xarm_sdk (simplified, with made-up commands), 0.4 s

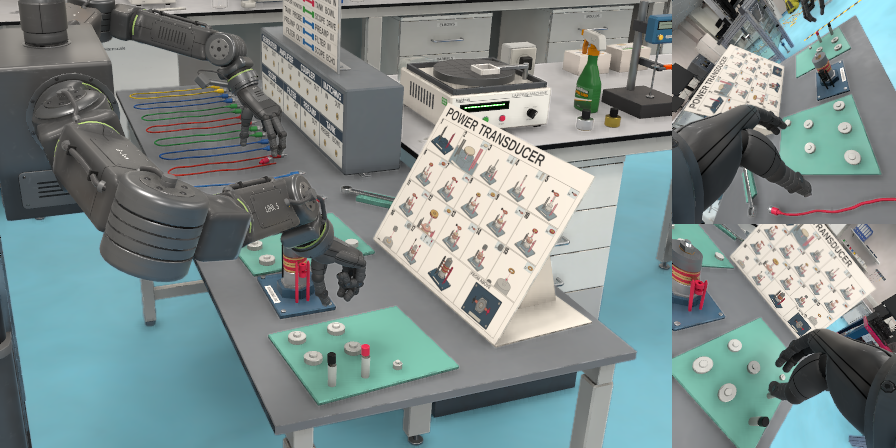R 407 -276 129, 0 1 -100, 96 29 1, 20, tips 13 23 104, 19 55 105, 5 57 105, -8 34 55, -18 33 50. L 443 258 184, 0 -1 -100, -54 84 -1, 76, tips 13 5 105, 20 -83 105, 5 -84 105, -8 -34 56, -17 -33 50. Base. Camera 9 -1325 753, 32 85 -41, 94 -35 2
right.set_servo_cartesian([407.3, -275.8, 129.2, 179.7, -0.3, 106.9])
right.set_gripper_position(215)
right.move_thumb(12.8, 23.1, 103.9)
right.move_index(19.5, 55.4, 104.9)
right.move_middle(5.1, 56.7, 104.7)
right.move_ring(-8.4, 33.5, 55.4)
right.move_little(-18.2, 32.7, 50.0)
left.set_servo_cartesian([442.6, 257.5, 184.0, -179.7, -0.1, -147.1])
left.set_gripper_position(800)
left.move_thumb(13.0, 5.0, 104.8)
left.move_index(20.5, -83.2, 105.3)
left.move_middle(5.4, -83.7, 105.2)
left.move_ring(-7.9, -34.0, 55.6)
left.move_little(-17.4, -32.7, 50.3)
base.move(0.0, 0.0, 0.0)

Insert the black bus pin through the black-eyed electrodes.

right.set_servo_cartesian([385.6, -323.1, 95.9, 179.9, 0.1, 109.9])
right.set_gripper_position(251)
right.move_thumb(12.8, 21.1, 105.0)
right.move_index(19.5, 57.4, 105.9)
right.move_middle(5.1, 57.0, 105.0)
right.move_ring(-8.3, 33.5, 55.6)
right.move_little(-17.3, 32.7, 50.3)
left.set_servo_cartesian([443.0, 257.3, 183.9, -179.7, -0.2, -147.1])
left.set_gripper_position(795)
left.move_thumb(13.0, 5.1, 104.9)
left.move_index(20.4, -83.4, 105.3)
left.move_middle(5.4, -83.9, 105.1)
left.move_little(-17.2, -32.7, 50.4)
